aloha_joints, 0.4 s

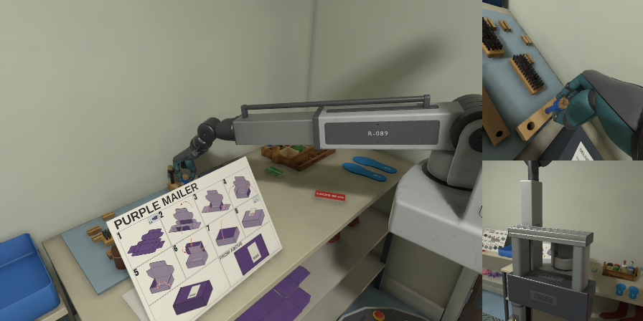R joints -24 82 220 -2 -45 3, 792 340 101, -1 0 -100, 93 38 0, 21, tips 15 28 123, 24 64 123, 6 64 123, -9 32 78, -18 32 70. Torso joints 706. Base. Camera -63 849 675, 65 -60 -46, -68 -73 -2
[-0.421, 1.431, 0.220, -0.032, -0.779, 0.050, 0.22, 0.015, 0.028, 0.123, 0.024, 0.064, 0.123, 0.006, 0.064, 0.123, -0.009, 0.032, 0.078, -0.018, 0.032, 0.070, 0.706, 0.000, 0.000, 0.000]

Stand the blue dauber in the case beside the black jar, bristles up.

[-0.421, 1.440, 0.218, -0.032, -0.787, 0.050, 0.04, 0.017, 0.046, 0.116, 0.023, 0.056, 0.122, 0.005, 0.057, 0.120, -0.009, 0.030, 0.073, -0.016, 0.031, 0.065, 0.706, 0.000, 0.000, 0.000]
